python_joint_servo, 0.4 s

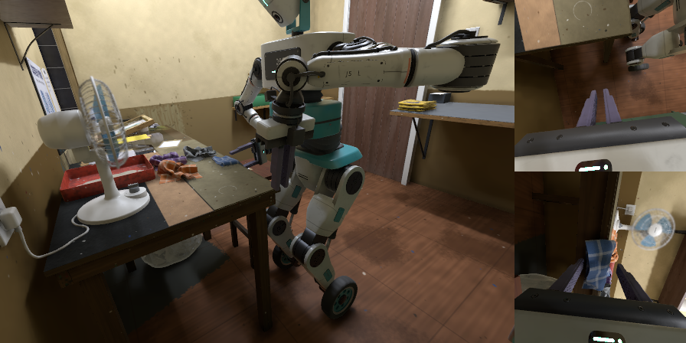R joints -2 57 -99 114 -89 -95 34, 241 -250 744, 99 0 -15, 15 0 99, 80. L joints 75 74 -77 118 94 -83 -48, 383 296 872, 0 -19 -98, -100 0 0, 16. Torso joints 321. Base. Camera 714 744 1134, -47 -79 -38, -84 53 -6
right.servo_j([-0.042, 0.988, -1.732, 1.982, -1.547, -1.658, 0.587])
right.gripper.move(0.080)
left.servo_j([1.308, 1.300, -1.338, 2.052, 1.645, -1.454, -0.833])
left.gripper.move(0.016)
torso.move(0.321)
base.move(0.000, 0.000, 0.000)

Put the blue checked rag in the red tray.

right.servo_j([-0.026, 1.006, -1.719, 2.015, -1.532, -1.637, 0.573])
